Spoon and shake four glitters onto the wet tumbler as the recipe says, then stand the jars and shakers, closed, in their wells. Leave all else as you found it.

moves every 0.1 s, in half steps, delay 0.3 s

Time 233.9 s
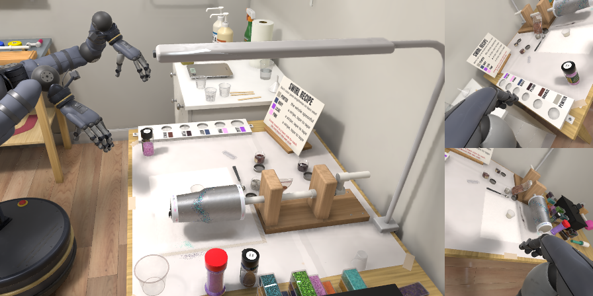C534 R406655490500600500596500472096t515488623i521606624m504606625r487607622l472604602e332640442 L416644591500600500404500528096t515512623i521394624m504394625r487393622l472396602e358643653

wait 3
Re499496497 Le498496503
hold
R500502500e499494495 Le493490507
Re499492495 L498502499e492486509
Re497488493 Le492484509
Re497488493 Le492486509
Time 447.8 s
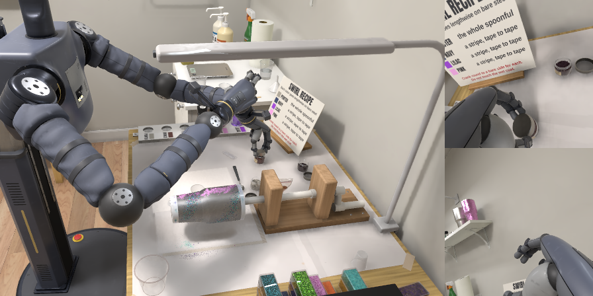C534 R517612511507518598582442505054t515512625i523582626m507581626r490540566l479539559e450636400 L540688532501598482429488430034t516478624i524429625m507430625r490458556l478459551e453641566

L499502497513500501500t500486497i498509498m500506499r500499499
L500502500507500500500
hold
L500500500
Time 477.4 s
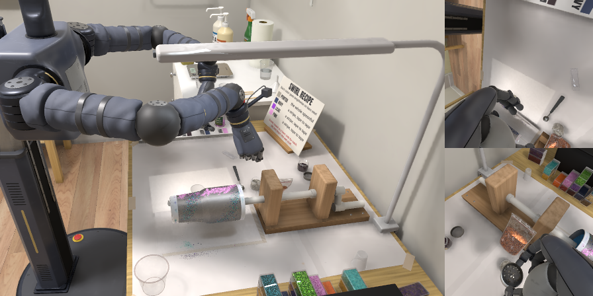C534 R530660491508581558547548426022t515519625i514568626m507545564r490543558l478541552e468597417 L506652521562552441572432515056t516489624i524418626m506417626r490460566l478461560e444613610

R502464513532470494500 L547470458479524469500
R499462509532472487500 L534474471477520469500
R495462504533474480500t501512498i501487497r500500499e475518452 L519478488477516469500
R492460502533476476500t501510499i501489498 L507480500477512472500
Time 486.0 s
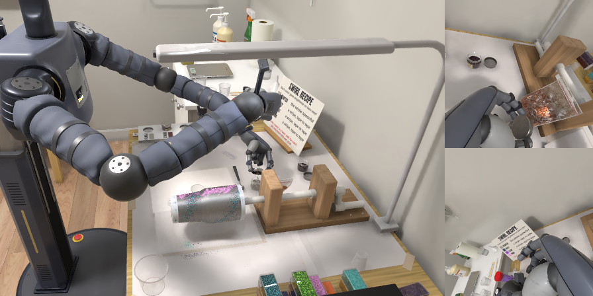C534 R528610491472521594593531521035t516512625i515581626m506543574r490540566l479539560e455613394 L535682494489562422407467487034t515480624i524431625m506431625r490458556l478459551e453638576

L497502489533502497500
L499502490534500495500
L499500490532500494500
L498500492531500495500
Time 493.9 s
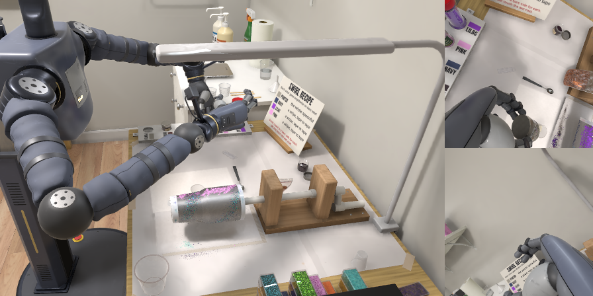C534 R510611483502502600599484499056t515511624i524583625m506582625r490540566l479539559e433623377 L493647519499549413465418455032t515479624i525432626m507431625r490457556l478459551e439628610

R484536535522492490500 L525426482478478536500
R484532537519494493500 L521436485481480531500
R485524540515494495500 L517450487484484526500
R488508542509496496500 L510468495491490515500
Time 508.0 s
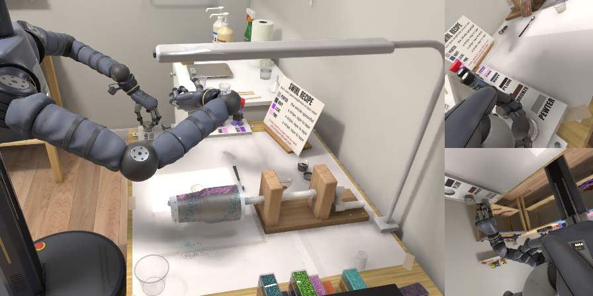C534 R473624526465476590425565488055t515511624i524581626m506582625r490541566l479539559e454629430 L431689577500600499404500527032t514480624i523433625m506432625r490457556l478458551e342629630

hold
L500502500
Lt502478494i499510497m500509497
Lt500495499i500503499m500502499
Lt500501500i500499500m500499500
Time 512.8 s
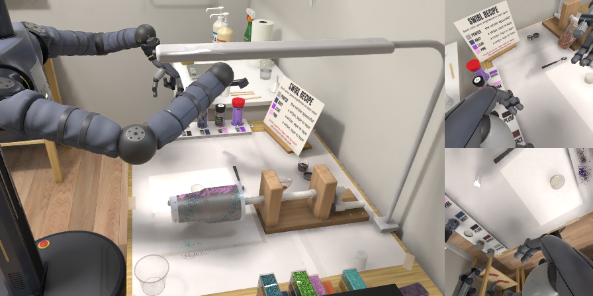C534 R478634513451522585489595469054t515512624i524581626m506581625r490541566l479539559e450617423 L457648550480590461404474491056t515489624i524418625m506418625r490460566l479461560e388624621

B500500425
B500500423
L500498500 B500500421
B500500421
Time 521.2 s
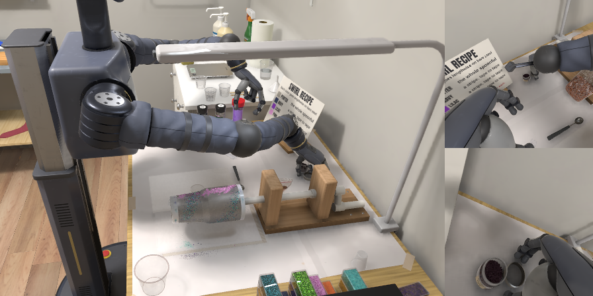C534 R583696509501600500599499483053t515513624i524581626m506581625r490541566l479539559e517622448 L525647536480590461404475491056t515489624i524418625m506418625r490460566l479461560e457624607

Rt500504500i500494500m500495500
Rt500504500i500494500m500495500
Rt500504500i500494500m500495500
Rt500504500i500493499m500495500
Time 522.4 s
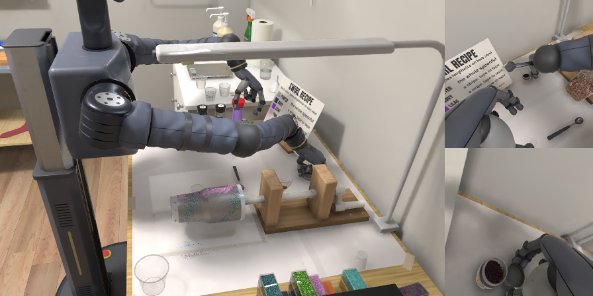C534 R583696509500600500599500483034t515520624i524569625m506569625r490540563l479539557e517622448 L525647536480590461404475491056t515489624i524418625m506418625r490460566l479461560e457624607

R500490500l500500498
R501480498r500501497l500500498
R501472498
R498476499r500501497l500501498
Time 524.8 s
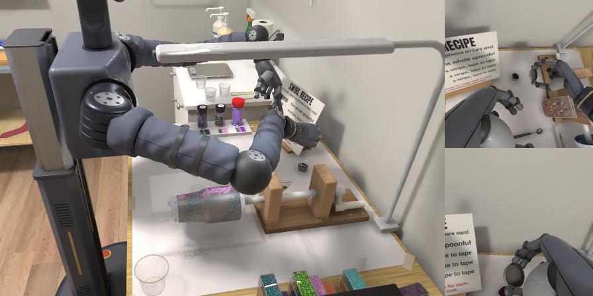C534 R571655511517569570598483493034t516520624i524568625m506569625r490542556l478542551e516619403 L543633529469552420428433485056t515489624i524418625m506418625r490460566l479461560e472624596

R476434502547490484500 L534476495474480524500
R477434503547488484500 L534476495474480524500
R477434503547490484500 L535476496475478525500
R477436503546490486500 L535476493476478523500
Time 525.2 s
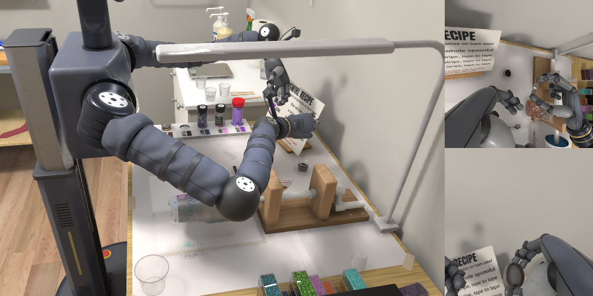C534 R566640512518543589597475493034t516520624i524568625m506569625r490542556l478542551e509629394 L550628527473532409442419489056t515489624i524418625m506418625r490460566l479461560e477623592

R479442504543490487500 L530476490478482521500
R485454505535494489500 L521482485480486518500
R491470504526496492500 L514488478485488512500
R496484502515498498500 L506496471493494507500
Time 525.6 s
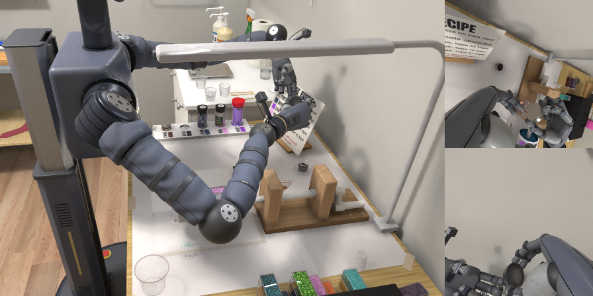C534 R560623512512506599594466491034t516520624i524568625m506569625r490542556l478542551e500646396 L558621525485508402460408498056t515489624i524418625m506418625r490460566l479461560e481623587

L500498465
L497500470500500500500
R500500500501500498500 L497500482t500496500i500504500m500504500
L498500492t500495500i500505500m500505500
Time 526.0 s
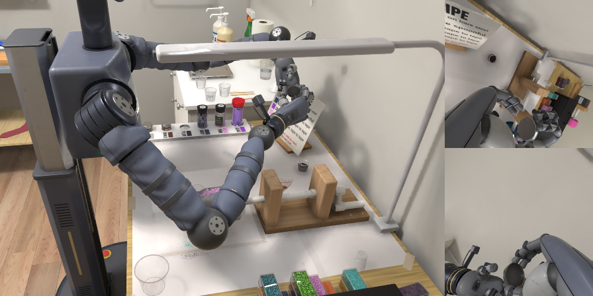C534 R559619513511497599593465488034t516520624i524568625m506569625r490542556l478542551e496654401 L560620518488503401465406501056t515489624i524418625m506418625r490460566l479461560e482624584

Lt500495500i500505500m500505500
Lt500496500i500505500m500505500
Rt501516497i499493499m499491497r500501499 Lt500496500i500505500m500505500
Lt500496500i500505500m500505500
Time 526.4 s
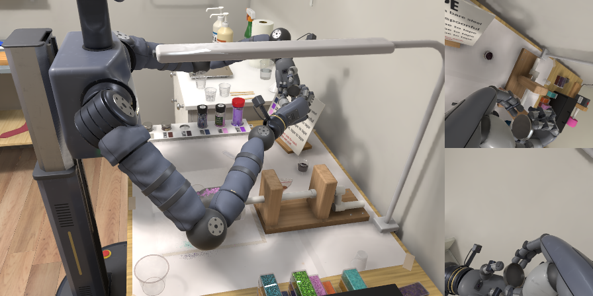C534 R559619513511496599593464488034t516520624i524568625m506569625r490542556l478542551e495655402 L559620517488503401465406501047t515484624i524423625m506423625r490460566l479461560e483624584

Lt500496500i500505500m500505500
Lt500499500i500505500m500505500
Li500501500m500501500
Lt501493499i500502499m500502499r500500499l500500499
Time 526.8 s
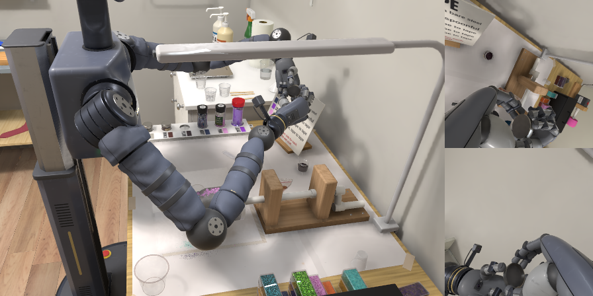C534 R559619513511496599593464488033t516520624i524568626m505569625r490543556l478542551e495655402 L559620517488503401465406501037t515481624i524428625m506429626r490460566l479461560e483624584

Lt501486498i499505499m500505498r500500497l500500497
Lt501483496i499507498m500507497
Rt500512498i499494499m500494498 Lt501485497r500500497l501499497
Rt500504499i500498499m500498499 Lt501484496i499509498m499509497r500500497
Rt500499500i500501500m500501500 Lt502484497r500500497l501499498
Rt500498500i500502500m500502500 Lr500500497l500500498
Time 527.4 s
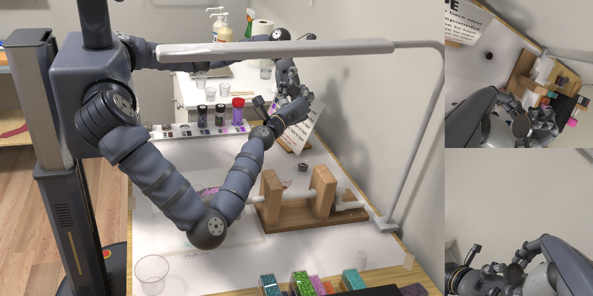C534 R559619513511496599593464488033t516520624i524569626m505569625r490543556l478542551e495655402 L559620517488503401465406501034t515479624i524429625m507430625r490460563l479461557e483624584

Rt500497500i500503500m500503500
Rt500496500i500504500m500504500 Lr500499497l500500498
Rt500493500i500511500m500510500r500498504l500499504
Rt500496500l500499503
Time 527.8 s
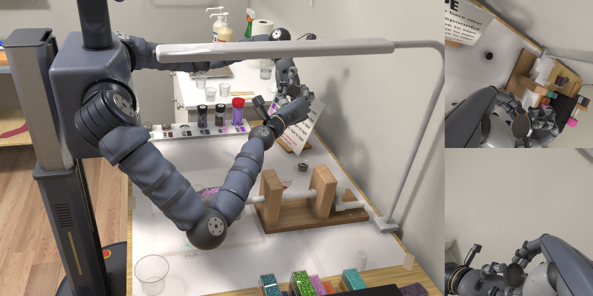C534 R559619513511496599593465488038t516518624i524571626m505571625r490543556l478542551e495655402 L559620517488503401465407501034t515479624i524430625m506431625r490460560l479460554e483624584

Ri499506500m501506500r500498507l501498506 Lt500484496r499499498l500499499
Rl500500503
R499500497r500500504l500500503
R498502492r500500502l500500502 Lm501508498r500498499l500499499
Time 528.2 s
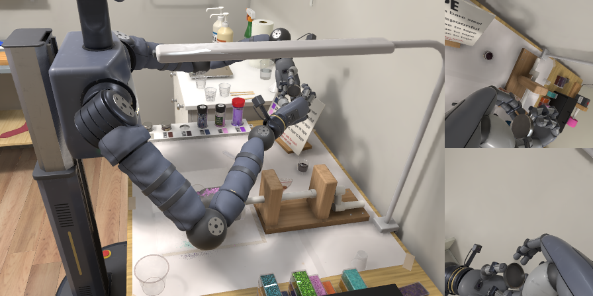C534 R559619513511496599593464488053t516512624i524581626m506580626r490541559l478540554e495655402 L559620517488503401465406501033t515479624i524430625m506431625r490459557l479460552e483624584

R499500483r500500502
R497498470 L500504500503500499500
R496496460l501500501 L502510501505498499500
R500492458 L506524501516498496500
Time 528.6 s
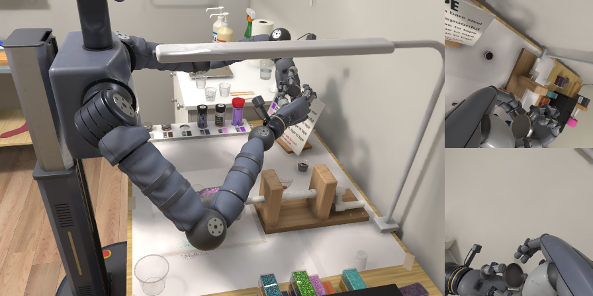C534 R559620512511496599593465488054t515512624i524582626m506582626r490540565l478540558e495655400 L559620517488503401465406501034t515479624i524430625m506430625r490457556l478458551e483624584

R505486461l500499501 L512542503529496492500
R509478466498500499500 L518556504540494489500
R512472470 L520568505545494488500
R512470472498502499500 L521572504548494487500
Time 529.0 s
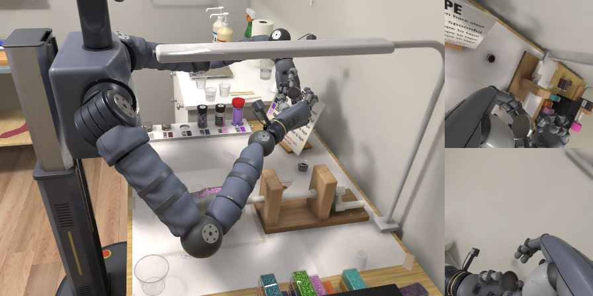C534 R559618503511496599593465488054t515512624i524582626m506582626r490540566l479540559e492653393 L560624517490512401462408492034t515479624i524430625m507430625r490457556l478458551e483623584

R511472474 L522574502549494488500
R508476475 L522574502549492485500
R508480479 L521574501549492485500
R505486489 L521576501548494487500
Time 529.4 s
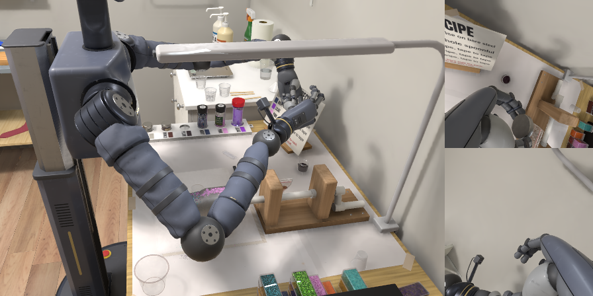C534 R561612497512498599592464488054t515512624i524582626m506582626r490540566l478539560e494646386 L565641518497546411455420461034t515479624i524430625m507430625r490457556l478458551e485621583

R503494495 L522576502549494488500
L521576501551492486500
L521574501549492485500
L519574500546494486500
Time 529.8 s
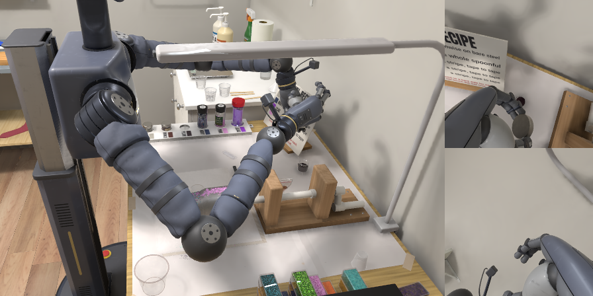C534 R563609493512498599592464488054t515512624i524582626m506582626r490540566l478539560e495643384 L571661520508578437450449430034t515479624i524430625m507430625r490457556l478458551e488620577

L519568500542494488500
R499500502498500499500 L514552499533496492500e513520452
L508532498522496495500
L503516499511498497500
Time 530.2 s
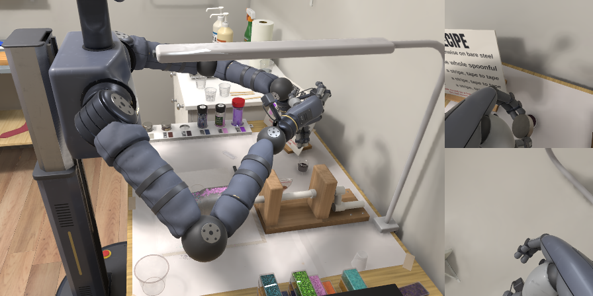C534 R563609493512498599592464488054t515512624i524582626m506582626r490540566l478539560e495643384 L576676521518592465450478416034t515479624i524430625m507430625r490457556l478458551e492623567

L500504500504500498500
hold
R500500500
L500502500
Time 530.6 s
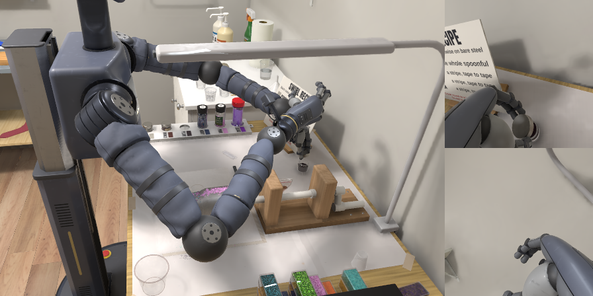C534 R563609493512498599592463488054t515512624i524582626m506582626r490540566l478539560e495643384 L578682521522595479451492413034t515479624i524430625m507430625r490457556l478458551e493625562

L500508500t502484497
L500514500
L500518500
L500522500
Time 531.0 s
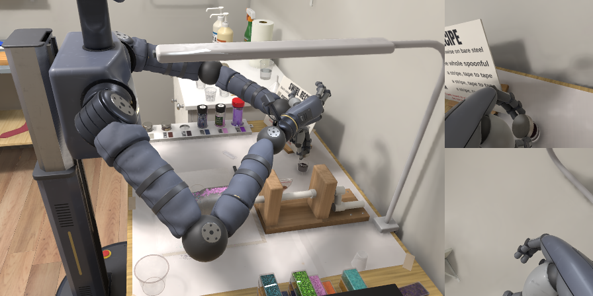C534 R563609493512498599592463488054t515512624i524582626m506582626r490540566l478539560e495643384 L578682521522595479451492413034t515479624i524430625m507430625r490457556l478458551e493625562

L501520498
L501514498
L502508497
L503504495502500504500
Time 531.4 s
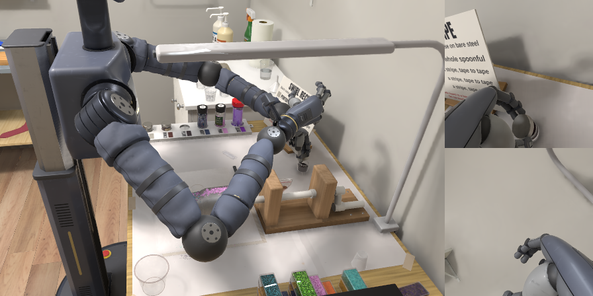C534 R563609493512498599592463488054t515512624i524582626m506582626r490540566l478539560e495643384 L578687522522595479451492413034t515479624i524430625m507430625r490457556l478458551e493627561

L506502494506500506500
L506502494510500511500
L506504494515500514500
L506504494516500517500
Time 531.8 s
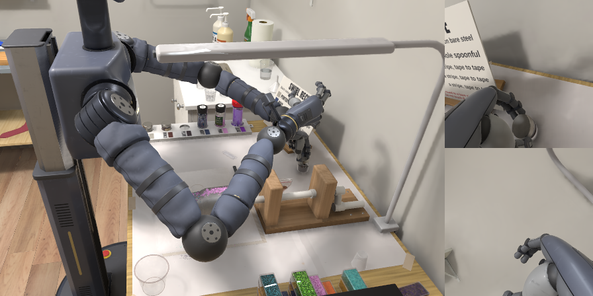C534 R563609493512498599592463488054t515512624i524582626m506582626r490540566l478539560e495643384 L578688521520596480451492413034t515479624i524430625m507430625r490457556l478458551e494627558

L505504496517500518500
L504506498517500518500
L502506497515500514500
L501504498511500509500
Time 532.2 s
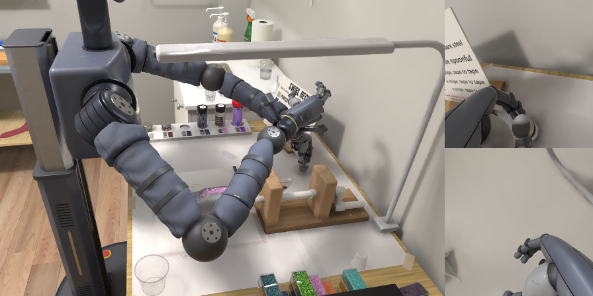C534 R563609493512498599592463488054t515512624i524582626m506582626r490540566l478539560e495643384 L579689520510599490452496412034t515479624i524430625m507431625r490457556l478458551e497625546

L500504500
hold
hold
R500500500
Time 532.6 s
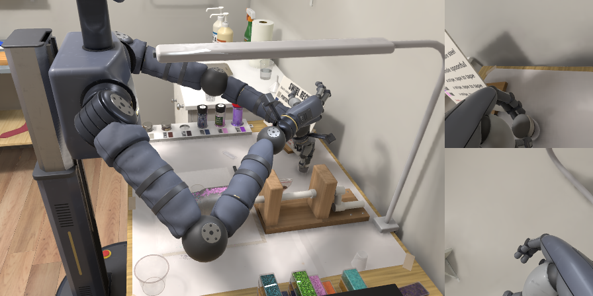C534 R563609493512498599592463488054t515512624i524582626m506582626r490540566l478539560e495643384 L579690520500600500452500412034t515479624i524430625m507431625r490457556l478458551e498624536

L500506500
hold
hold
hold
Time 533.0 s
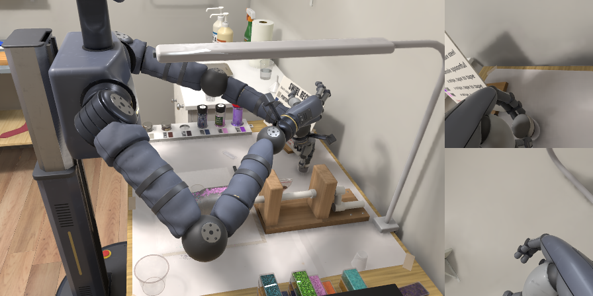C534 R563609493512498599592463488054t515512624i524582626m506582626r490540566l478539560e495643384 L579690520500600500452500412034t515479624i524430625m507431625r490457556l478458551e497624535

L499502502t501475493i499512497m499512496r500500501
L499496502t502469490i498515496m499515494
L499488502t502469490
L500480500t503469490i498516496r500500499
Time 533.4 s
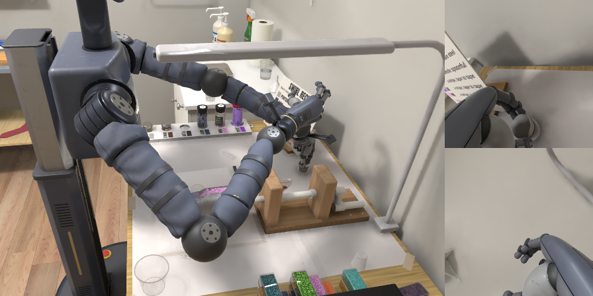C534 R563609493512498599592463488054t515512624i524582626m506582626r490540566l478539560e495643384 L579690520500600500452500412033t515479624i524430625m507431625r490457556l478458551e498624536

L500480500m500516494
L500486500
hold
L500498500501498503500
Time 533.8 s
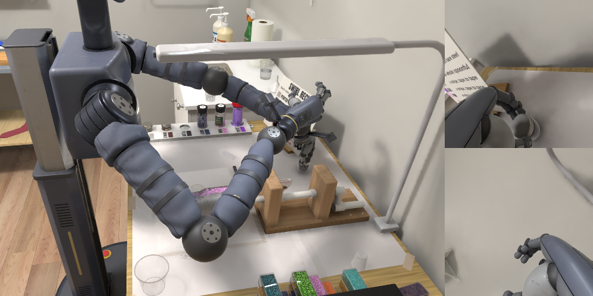C534 R563609493512498599592463488054t515512624i524582626m506582626r490540566l478539560e495643384 L579687520500600500452500412032t515478624i524430625m506431625r490457556l478458551e498622538

hold
L498498499500500500500
hold
hold
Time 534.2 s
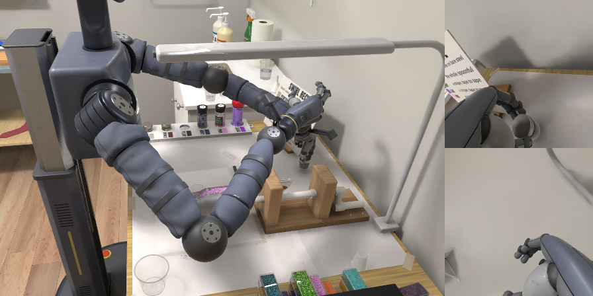C534 R563609493512498599592463488054t515512624i524582626m506582626r490540566l478539560e495643384 L579686520499600500453500412032t515478624i525431625m507431625r490457556l478458551e498622536

hold
hold
R498500499 L497486501498500499500
R498500496498498499500 L492472502496500500500
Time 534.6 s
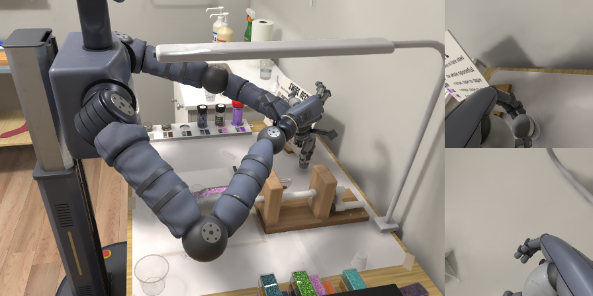C534 R563609493512498599592463488054t515512624i524582626m506582626r490540566l478539560e495643384 L579686520500600500453500412032t515478624i525431625m507431625r490457556l478458551e498622537

R492498490496494500500 L479458511485498502500
R485498482492490498500i500501500m500501500 L465450516474496505500
R479498473489484495500 L449452523462496505500
R477498469486482496500 L437456527455494505500
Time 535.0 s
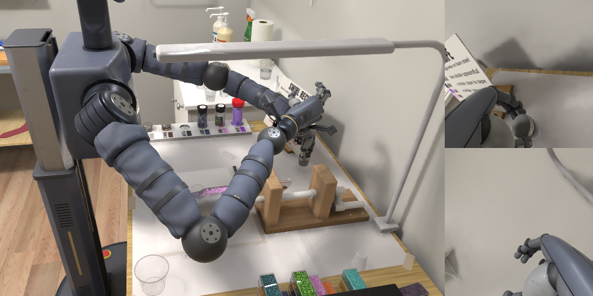C534 R562609492510500599592463491054t515512624i524582626m506582626r490540566l478539560e495641382 L577681520499600495453495412032t515478624i525431625m507431625r490457556l478458551e498620545

R476496467484480495500 L431458528452494506500e452520616
R474496465485480493500 L431460528451494507500
R474498465485480493500 L432462527451494507500
R476498467484480495500 L432462527451494507500
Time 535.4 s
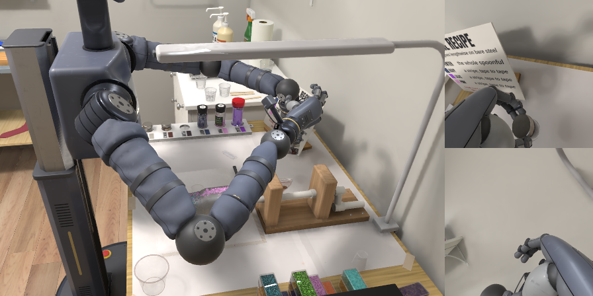C534 R557609485497510600591460506055t515512624i524582626m506582626r490540566l478539560e492630371 L564670524497593464457466416032t515478624i525431625m507431625r490457556l478458551e491621571

R476498467484480495500 L432462527451494507500
R477498469486482496500 L434462523451494507500
R478502479493486496500 L443454509454490510500
R476508493501492498500 L455446493458486514500
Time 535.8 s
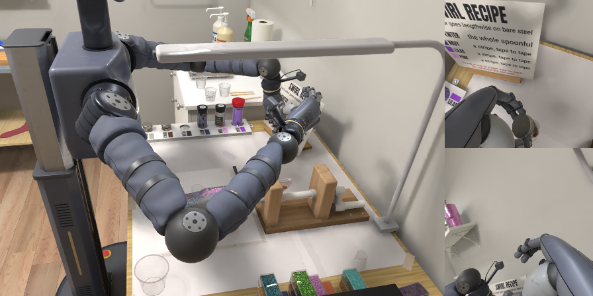C534 R551609478483521596587458524055t515512624i524582626m506582626r490540566l478539560e489618364 L550661529496574433463437432032t515478624i525431625m507431625r490457556l478458551e477625590

R476518509512498500500 L469436470461484521500
R476524523521502501500 L480426452464480527500
R477528530526506504500 L485420444466478529500
R478526531526508504500 L486420442468478530500
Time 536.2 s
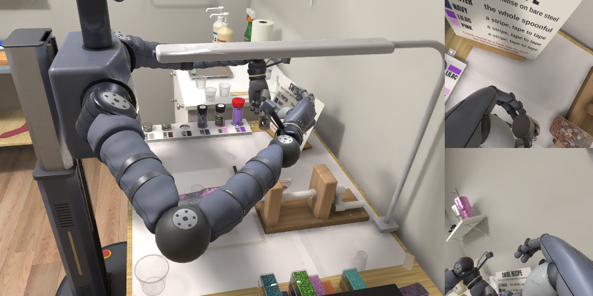C534 R545611476478521595585456530055t515512624i524582626m506582626r490540566l478539560e486620362 L539649527498549413477415452032t515478624i525431625m507431625r490457556l478458551e469627597

R476526532526508504500 L486420442468478530500
R477526533526508504500 L485422444469480528500
R480522537521506504500 L487434452472482523500
R483514539517506503500 L491450462480486518500
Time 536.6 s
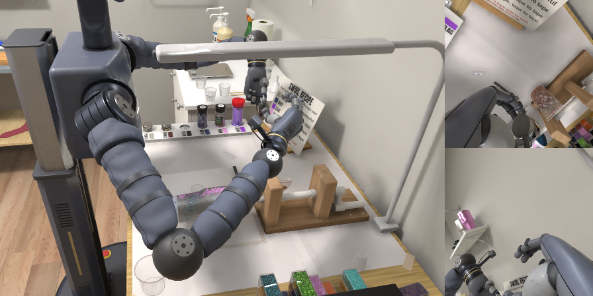C534 R540616483482502598587454517055t515512624i524582626m506582626r490540566l478539560e481641370 L536630514505527404504404473032t515478624i525431625m507431625r490457556l478458551e474626594

R487506541511504502500 L495470478487492511500
R489500540 L498486492
R494498534 L499496497497500501500
R496498521t500505500i500496500m500495500
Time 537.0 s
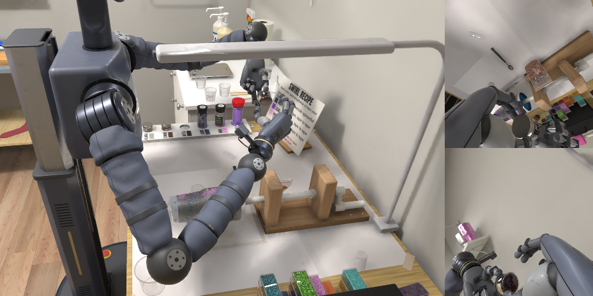C534 R537619492487489598589454507055t515512624i524582626m506582626r490540566l478539560e476658382 L534618505513512402519402490032t515478624i525431625m507431625r490457556l478458551e477625591

R499498509
Rt499505500i500495500m500495500
Rt499504500i500495500m500495500
Rt500504500i500494500m500495500 Lt504469490i497517495m499515494
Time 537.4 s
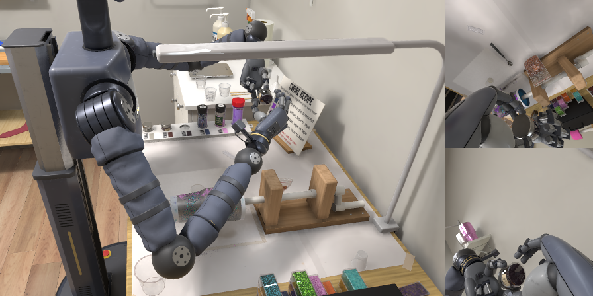C534 R536618496487489598588454507048t516515624i524579626m506579626r490540566l478539560e478659385 L534618505513512402520402491032t515478624i525431625m507431625r490457556l478458551e477626591

Rt500504500i500494500m500495500
Rt500504500i500494500m500494500
Rt500504500i500494500m500494500
Rt500499500i500493500m500494500
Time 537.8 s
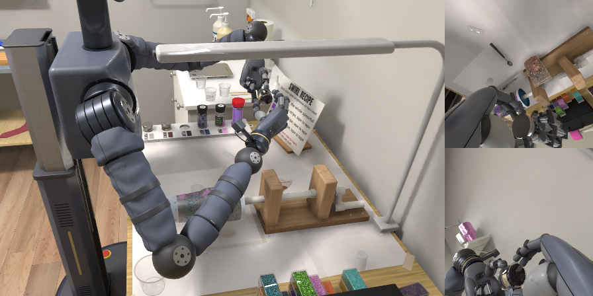C534 R536618496487489598589454507036t515520624i524572626m506572626r490540566l478539560e478659385 L534618505513512402520402491032t516478624i524431625m506431625r490457556l478458551e477626591

Rt500504499i500496499m500497499
Rt501512498i499494498m500495498r500500498l501501498
Rt501519496i499491497m500492497r500500497
Rt501519496l501501497
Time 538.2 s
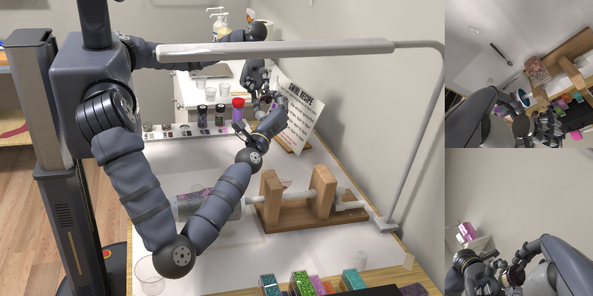C534 R536618496487489598589454507033t515519624i524568626m506568626r490540566l478539560e478659385 L534618505513512402520402491032t516478624i524431625m506431625r490457556l478458551e477626591

Rr500500497
Rr500500497l500500498
Rl500500498
Rr500500497l500500498
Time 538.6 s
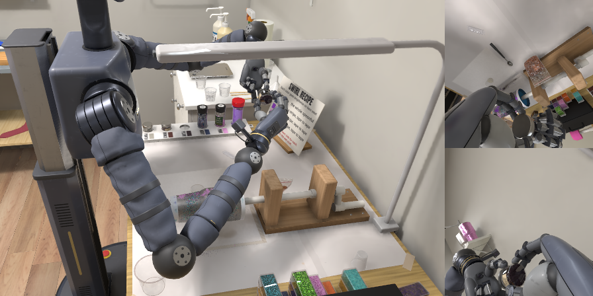C534 R536618496487489598589454507031t515522624i524567625m507568625r490540562l479540557e478659385 L534618505513512402520402491032t516478624i524431625m506431625r490457556l478458551e477626591

hold
R500500500501500503500r500501497l500501498 L499500502501500498500
R500500500500498512500 L499500502503500488500t502469490m500515495
R498500499498496527500 L500500500504502474500
R498500499494494544500m499492497r499501499l500501498 L500500500506506456500
